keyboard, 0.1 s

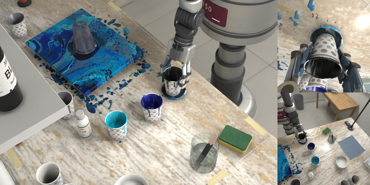R 57 1070 925, -23 93 -28, 79 1 -62, 63. Camera 1133, -5 77 63, 100 6 0

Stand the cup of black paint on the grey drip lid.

> z30
